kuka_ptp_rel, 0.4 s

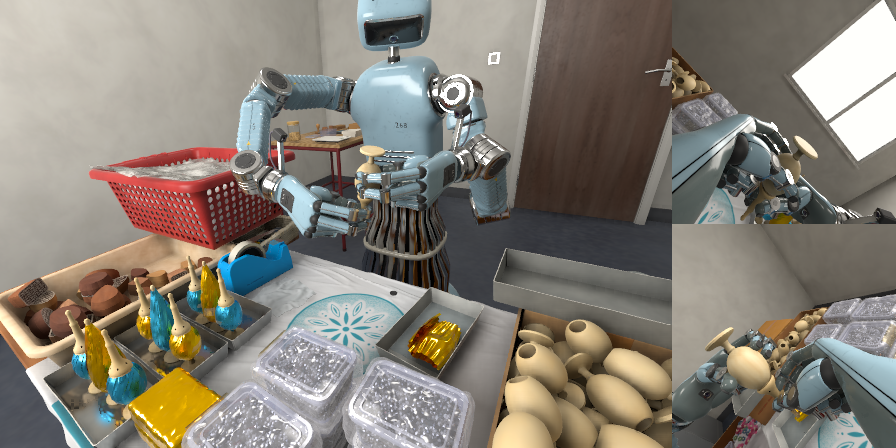R joints 110 30 -123 58 39 52 148, 606 161 237, -77 59 -25, 63 75 -21, 3, tips 16 78 125, 25 98 127, 7 98 127, -10 64 58, -22 62 51. L joints 22 22 21 122 62 -55 67, 602 179 304, 22 -98 -1, -97 -22 9, 39, tips 15 -62 128, 26 -117 128, 6 -119 128, -10 -64 57, -22 -63 50. Torso joints 219. Camera 1068 437 444, -75 -54 -39, -56 83 -7

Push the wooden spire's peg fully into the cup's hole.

R: PTP_REL {A1 0.41, A2 0.29, A3 0.02, A4 0.45, A5 -0.02, A6 -0.11, A7 0.19}
R: GRIP(0.2)
L: GRIP(24.2)
